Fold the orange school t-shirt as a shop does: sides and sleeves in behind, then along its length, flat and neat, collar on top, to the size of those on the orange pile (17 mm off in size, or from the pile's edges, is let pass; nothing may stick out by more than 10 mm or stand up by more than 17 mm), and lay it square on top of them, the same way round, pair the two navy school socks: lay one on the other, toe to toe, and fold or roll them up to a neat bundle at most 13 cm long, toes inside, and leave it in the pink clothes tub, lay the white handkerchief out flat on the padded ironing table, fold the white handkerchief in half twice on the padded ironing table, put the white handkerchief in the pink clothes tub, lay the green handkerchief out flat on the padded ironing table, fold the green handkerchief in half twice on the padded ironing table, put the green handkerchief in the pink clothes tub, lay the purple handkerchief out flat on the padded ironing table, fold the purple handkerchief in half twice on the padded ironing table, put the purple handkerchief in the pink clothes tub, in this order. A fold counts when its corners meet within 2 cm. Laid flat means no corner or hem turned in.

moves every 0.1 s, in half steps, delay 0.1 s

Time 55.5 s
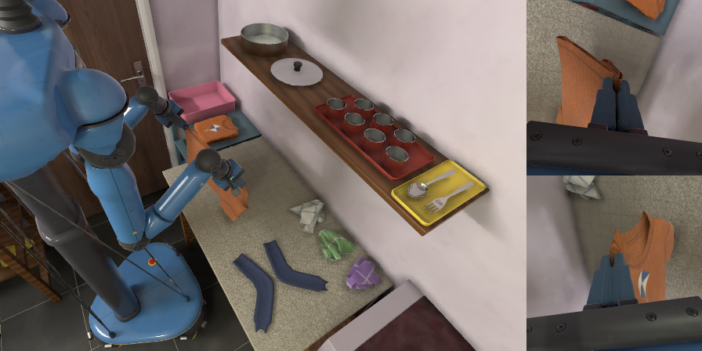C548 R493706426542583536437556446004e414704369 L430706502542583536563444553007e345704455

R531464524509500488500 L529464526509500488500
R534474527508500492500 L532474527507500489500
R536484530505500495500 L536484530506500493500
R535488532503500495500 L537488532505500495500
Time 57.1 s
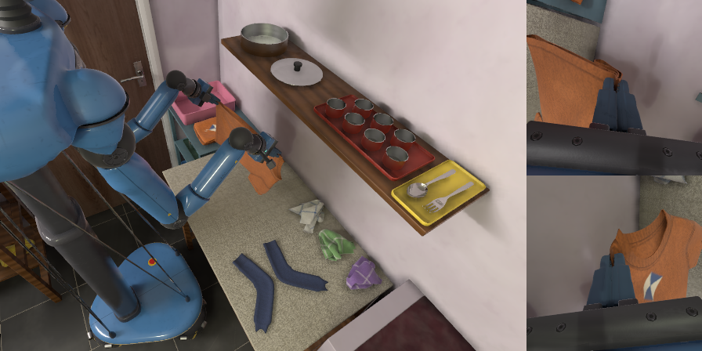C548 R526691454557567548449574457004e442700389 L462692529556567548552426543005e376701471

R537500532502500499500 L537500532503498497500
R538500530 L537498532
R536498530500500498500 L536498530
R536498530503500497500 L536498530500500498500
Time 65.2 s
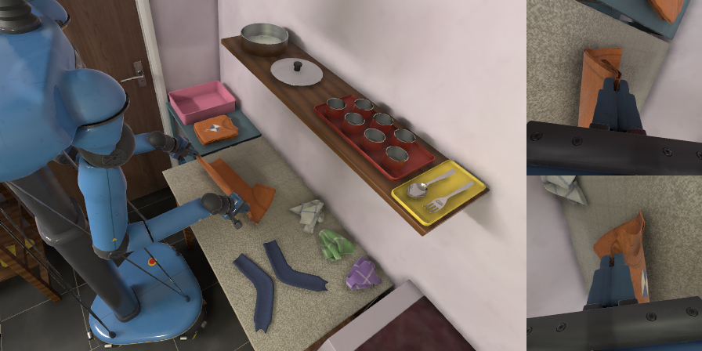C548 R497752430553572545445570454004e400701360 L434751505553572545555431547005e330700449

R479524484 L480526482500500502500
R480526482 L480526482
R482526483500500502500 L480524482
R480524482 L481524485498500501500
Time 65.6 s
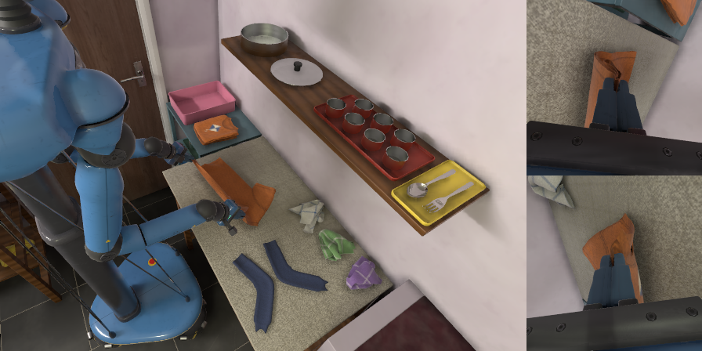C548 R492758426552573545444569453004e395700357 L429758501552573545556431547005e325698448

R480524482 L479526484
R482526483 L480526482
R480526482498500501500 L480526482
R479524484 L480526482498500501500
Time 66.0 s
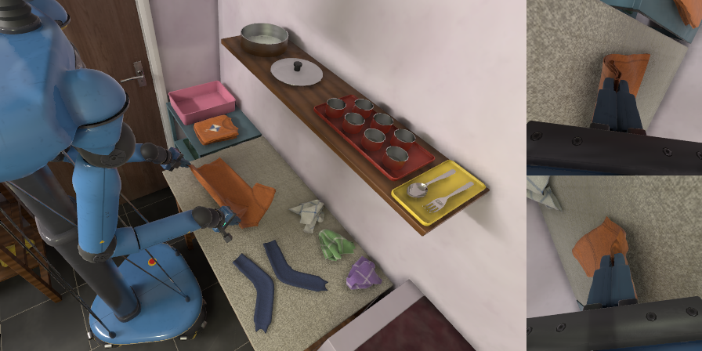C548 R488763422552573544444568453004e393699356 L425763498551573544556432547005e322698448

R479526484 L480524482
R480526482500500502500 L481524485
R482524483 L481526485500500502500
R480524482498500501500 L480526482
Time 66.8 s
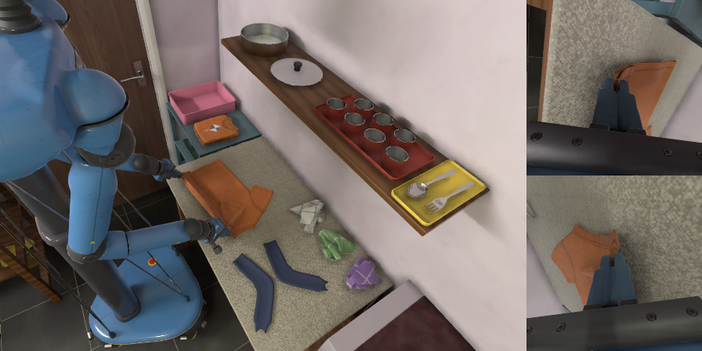C548 R479774415550576542442565451004e387696354 L416774490549576543558435549005e316695452

R478524482498500501500 L480522482497502503500
R488514491498500501500 L486514490
R497504497
hold
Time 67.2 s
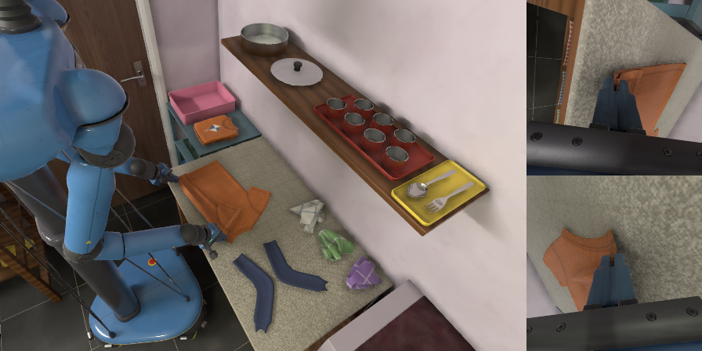C548 R476778412549577541441564451004e385695354 L412778487549577541559436549005e314695454

hold
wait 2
R500498500500500500514 L500498500500498500513
hold
L500500500500500500500
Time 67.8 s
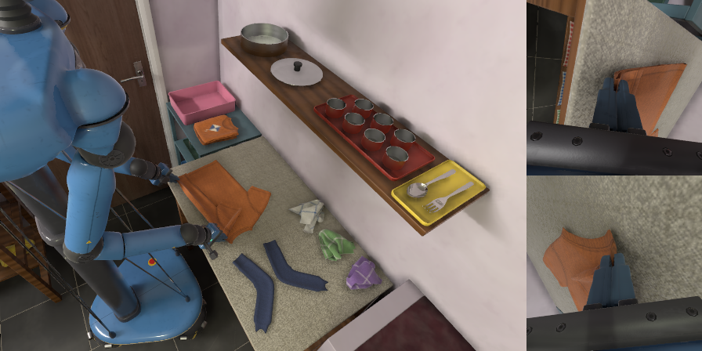C548 R476778412549577541441564451004e385695354 L413778487548577542559436550005e314695454

hold
hold
hold
R498498500 L499498498
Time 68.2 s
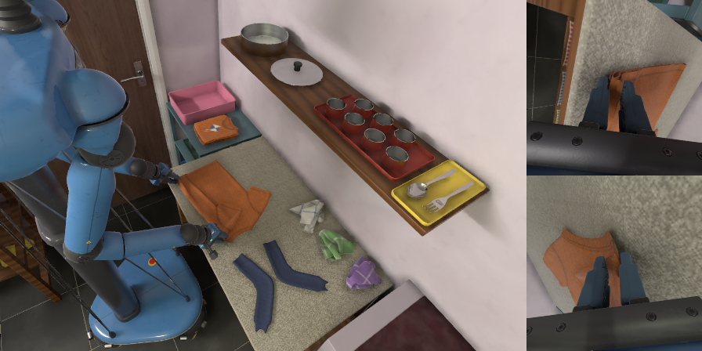C548 R476778412549577541441564451018e385695354 L413778487548577542559436550018e315695454

R493492494500500502500 L493490494
R490484491500500502504 L490484491498500501504
R488482489498500501500 L488482489
R486484488 L486484488499500504506
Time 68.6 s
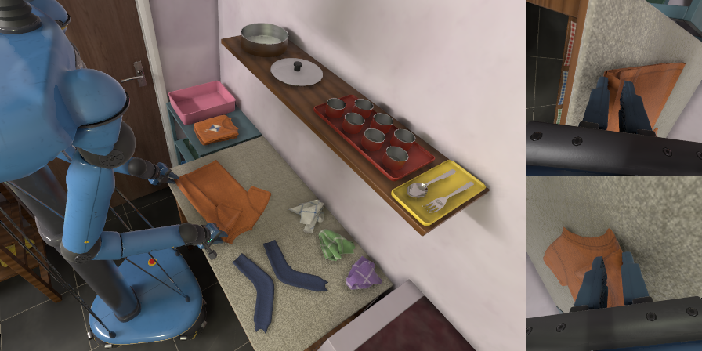C548 R475776411549577541441564451022e383695353 L411776486548577541559437550018e313694455

R488482491500500502500 L486484488
R491478494497500505511 L493478494497500505509
R503470503489498512500 L503470505489500512500
R515460512485500519509 L514460512483500516509
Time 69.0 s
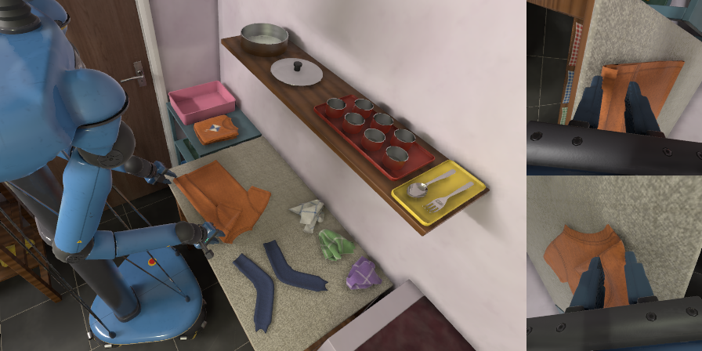C548 R472772408547579539439561449033e380693352 L409772484546580540561439551033e309692457

R519456515482500520500 L519456513482500520500
R519456515482500520508 L521456514482500522508
R519456515482500522500 L519456515482500522500
R522456518482500520509 L520456519484500521509
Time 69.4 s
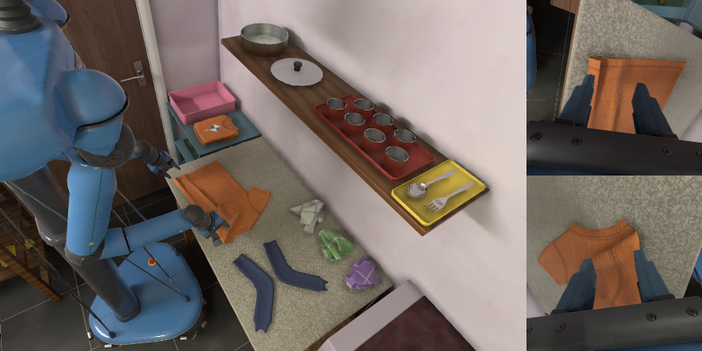C548 R476762411532591527431542441050e391698355 L413762487532591527569459559050e320697448

R533462525485500517500 L530462530485500517500
R543468534488500515509 L538468538488500515508
R548470537488500515500 L544470540490500514500
R549468535488500515508 L545470540488498514509
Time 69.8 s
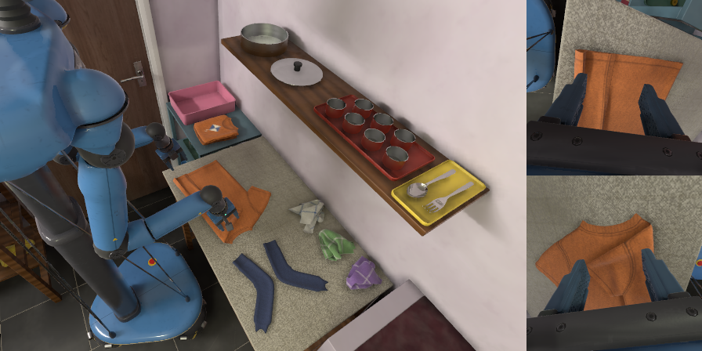C548 R482754416522596518427528438068e403702362 L418754493521596518574472562067e333701449

R547468535488500514500 L543468542488498515500
R547468535488500514509 L541468541488500515509
R547468535488500514500 L542468539488500514500
R545468534488500514509 L542468539488500514509
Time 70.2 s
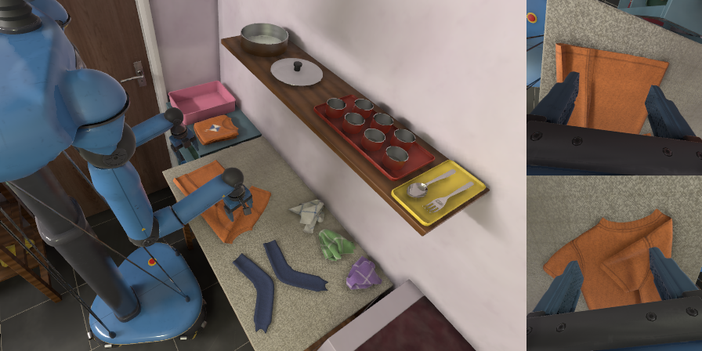C548 R493747424511599509424514436086e422704374 L428747502510599509576487564085e354704458

R545468534488500514500 L542468539490500514500
R540472531491500512500 L536472536491500512500
R523482516 L520484519
R505494503500500502500 L505494503
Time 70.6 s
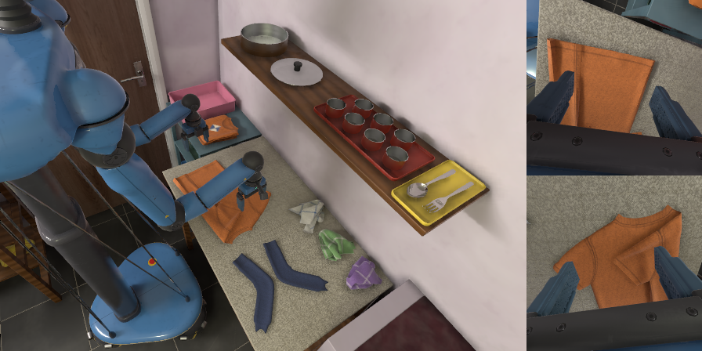C548 R504740432500600500423500436094e440701387 L438740511500600500577500564094e373702470

hold
hold
hold
hold
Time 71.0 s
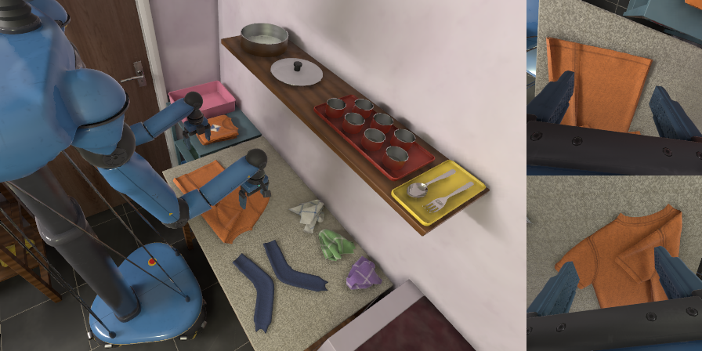C548 R503740432500600500423500436094e440701387 L438740511500600500577500564094e373702470

R503504503 L501502502
L501504502
L500502500
hold
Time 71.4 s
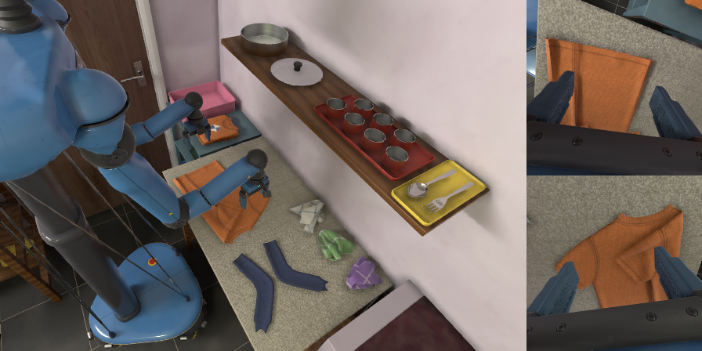C548 R504740433500600500423500436094e440701387 L438741511500600500577500564094e373702470

hold
hold
R500506500 L500506500
R500520500e500518500 L500518500e500518500
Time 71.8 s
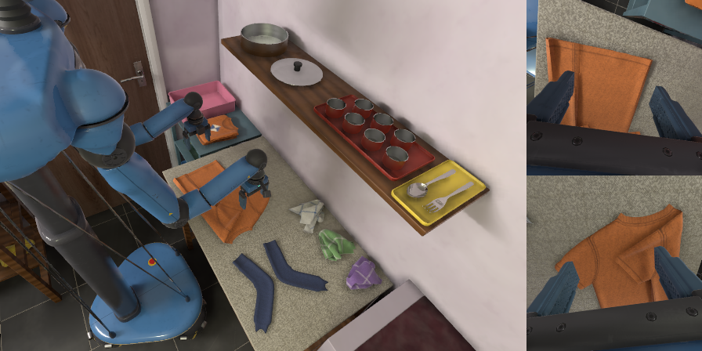C548 R504740432500600500423500436094e440701387 L438740511500600500577500564094e373702470

R500534500e500536500 L500534500e502536500
R500544500e500544500 L500546500e500544500
R500548500e500542500 L500548500e500542500
R500546500e500542500 L500546500e500542500
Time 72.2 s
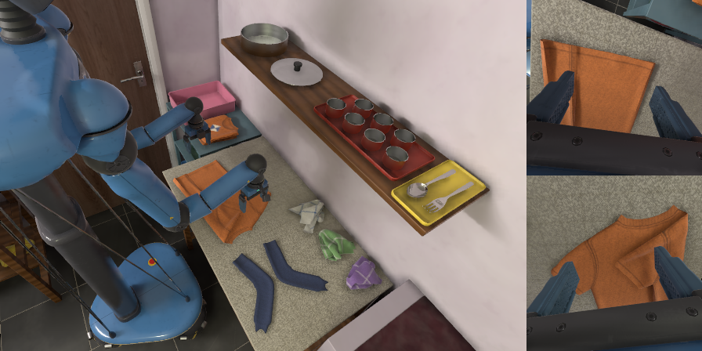C548 R504747432500600500423500436094e440707387 L438748511500600500577500564094e372708470

R500540500e500540500 L500540500e500540500
R500538500e500538500 L500538500e500540500
R500538500e500540500 L500538500e500540500
R500534500e502540500 L498534500e502540500
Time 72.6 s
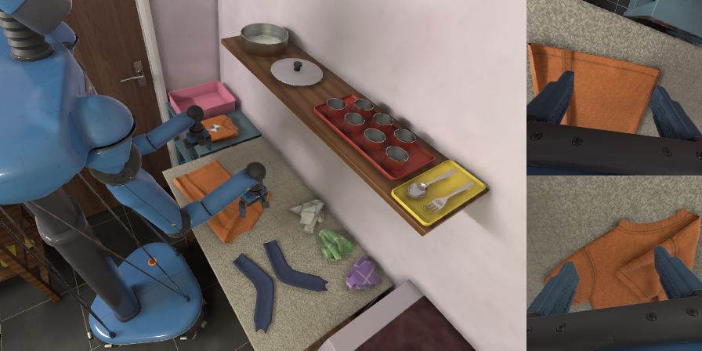C548 R504757432500600500423500436094e440716387 L438757511500600500577500564094e372718470

R500524500e501536502 L500524500e504536501
Re501520502 Le504520501
hold
hold
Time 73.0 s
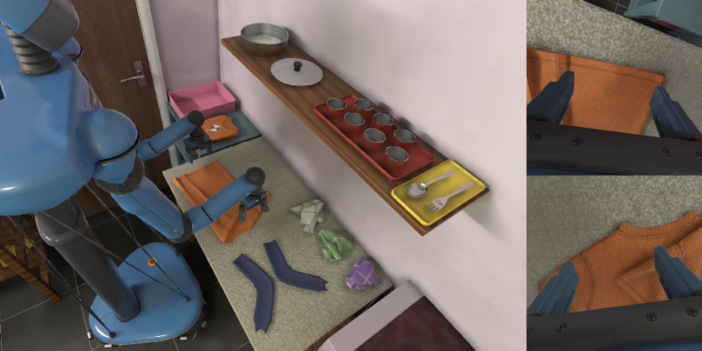C548 R504763433500600500423500436094e441724387 L438763511500600500577500564094e373725470

hold
hold
R511506521500500500493 L509506504500500500492
R524512545500500500485 L520512511500500500483
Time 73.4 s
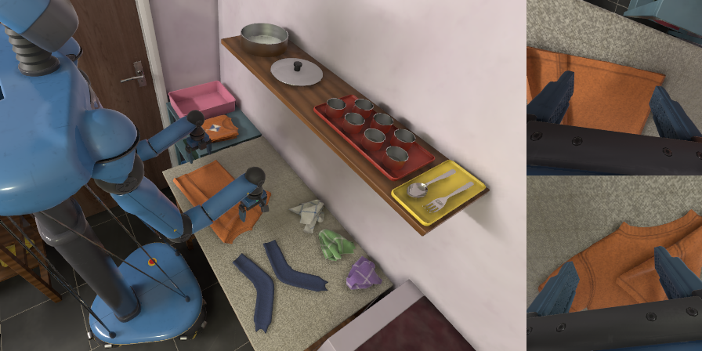C548 R504763432500600500423500436094e441723387 L438763511500600500577500564094e373725470

R527514556 L525514515
R527514556500500500478 L527514517500500500478
R526512554 L525514515
R526510552500500500487 L523512514500500500492
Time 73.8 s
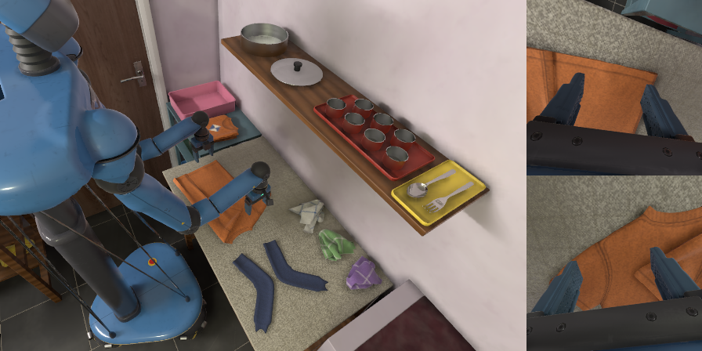C548 R509766444500600500423500436078e448720395 L443766514499600500577500564069e377723472

R526510552 L521512514
R526512554500500498492 L523510514500500500492
R526514554 L525512515
R526512552500500500493 L525512515500500498492
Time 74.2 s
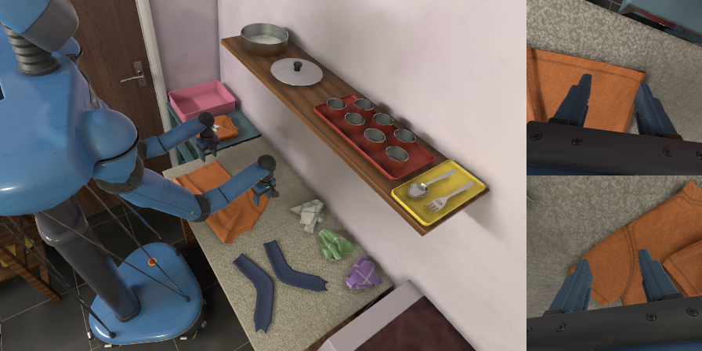C548 R515769456500600499423499436057e455714404 L448769517499600500577501564052e382722475

R526512552 L524514512
R526512554502500499493 L524512512500500500491
R527510554 L523512514
R525510550 L521510514
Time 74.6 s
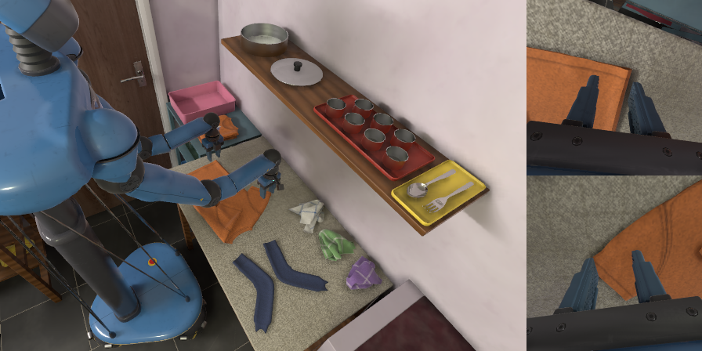C548 R521772468500600499423499436043e463705413 L454772520499600500577501564035e386719478

R515506531500500500500 L513508507
hold
hold
hold
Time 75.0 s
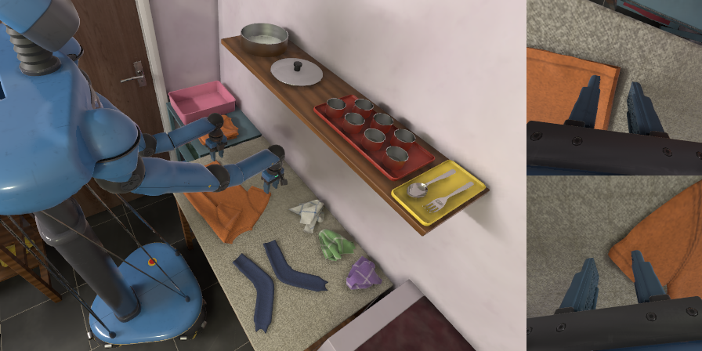C548 R525773475500600499423499436043e469695421 L457774522499600500577501564035e389718480

L500498500
hold
R500498498
R499498498
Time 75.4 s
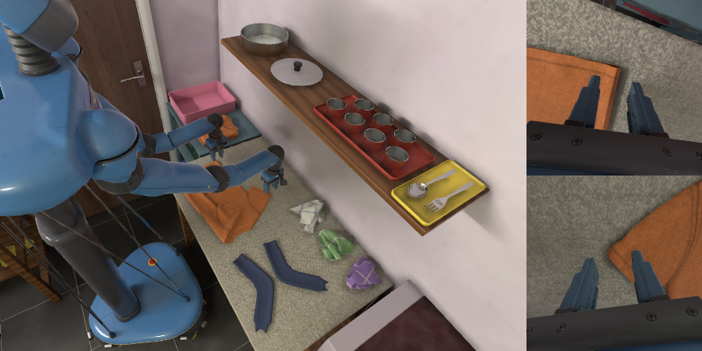C548 R524773474500600500423500436043e469696420 L457773522499600500577501564035e389718480

hold
hold
hold
R500508500 L498508500
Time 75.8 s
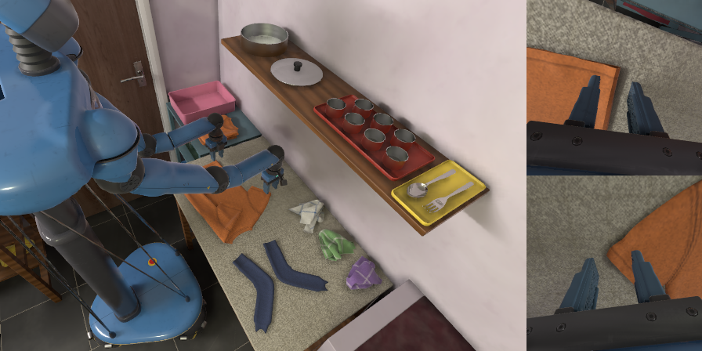C548 R524773474500600500423500436043e468696420 L457773522499600500577501564035e389718480

R500518500 L500518500
R502522500 L500522500500502498500
R502522500 L500522498
R500522500 L499522498
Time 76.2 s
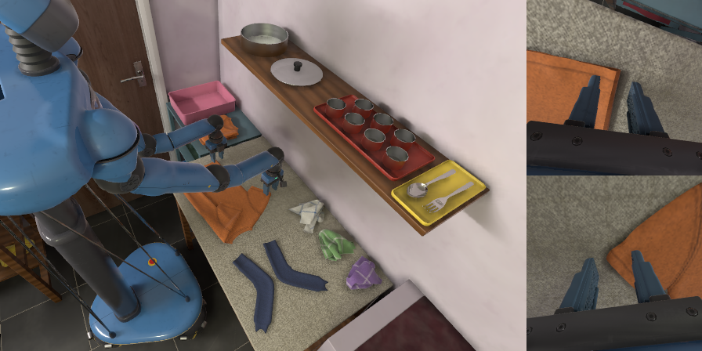C548 R524776474500600500423499436043e470695421 L457777522500600500577500564035e389718480

R500520500 L500520500
R500516500 L500516500
R500510500 L500510500
R500510500 L500508500
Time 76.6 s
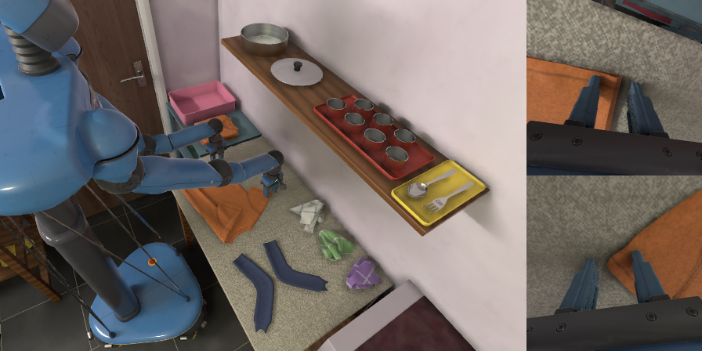C548 R524781474500600500423499436043e472690423 L457781522500600500577500564035e389718480

R500508500502502499493 L498508500500500500494
R497504497 L497504497
R495502495500500500486 L495502497500500500488
R495502497 L495504497
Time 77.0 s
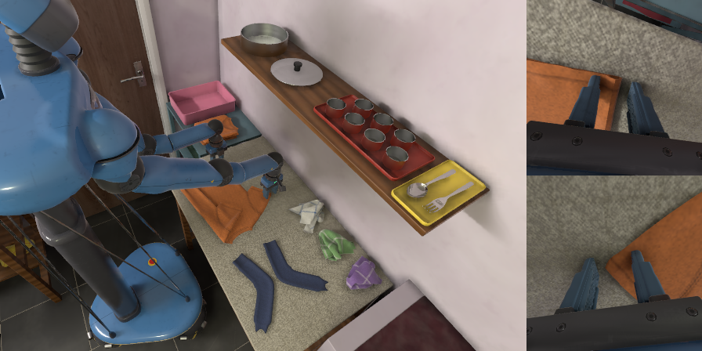C548 R524782474500600501423501436042e472691423 L457782522500600500577500564035e389718480

R497502497500500500489 L497504497500500500494
R495502497 L497504497
R497502497500500500493 L497504497500500500493
R495502497 L495502497
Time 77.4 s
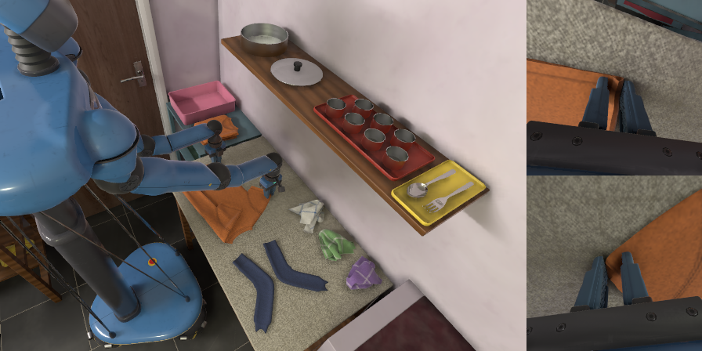C548 R523782473500600500423500436021e470694421 L456782521500600500577500564018e388718479

R497502497500500500494 L497504497500500500496
R495502497 L497504497
R497502497500500500495 L495504497500500500495
R495502497 L495504495
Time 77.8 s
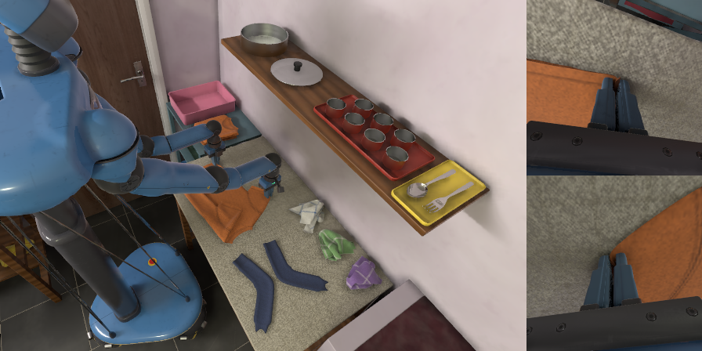C548 R522783472500600500423500436004e468697420 L455782521500600500577500564003e387719479

R495502495 L495504495500500500500
hold
hold
hold
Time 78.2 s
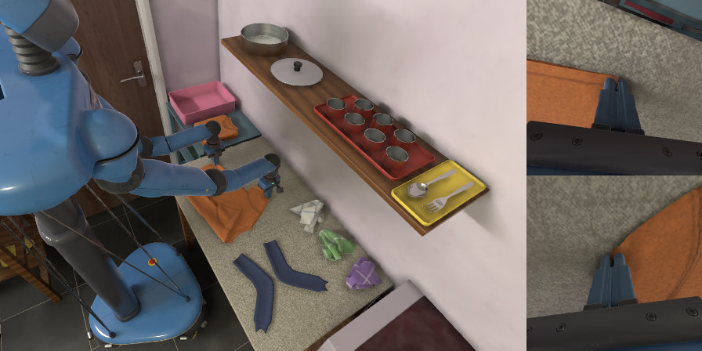C548 R521782472500600500423500436004e467699419 L455782520500600500577499564002e386719478

R497488497 L497498497
R495472495 L495490497
R495466495 L496486499
R493464494 L496484499
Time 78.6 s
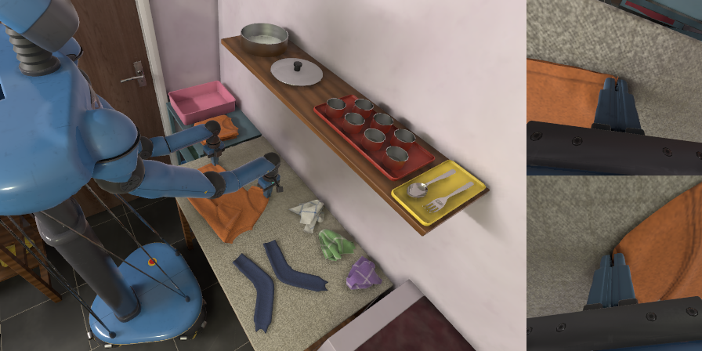C548 R521780471500600500423500436004e465701417 L454782520500600500577500564002e386720478

R493466494 L498484500
R493466494 L499486498
R490470491500500498500 L497488497500500498500
R486472488503500497500 L495488497503500497500
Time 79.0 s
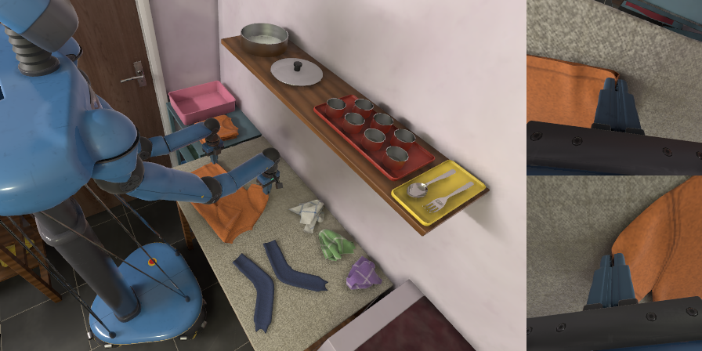C548 R519772470500600500423500436004e462705414 L453778519500600500577500564002e385720477

R485474486503500497500 L493488494503500497500
R485474486 L493488494503500497500
R485474488502500499500 L493490494503500497500
R483474487503500497500 L493490494503500497500
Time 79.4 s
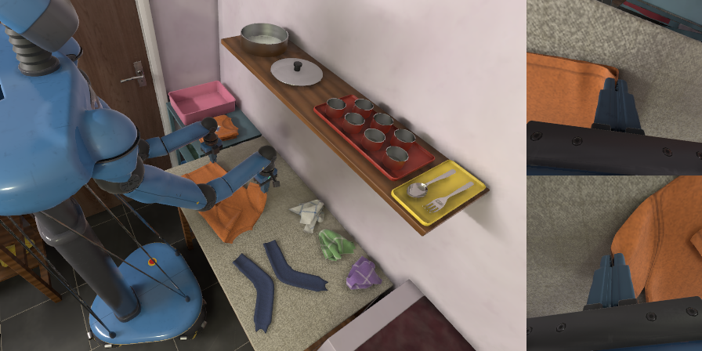C548 R516766467503600502423503436004e458710410 L452776519503600502577496564002e382721476

R481476485503500495500 L493492494505500495500
R478480482506500493500 L493492494506500493500
R476482480506500491500 L491492494506500491500
R476482480506500491500 L491490494506500491500
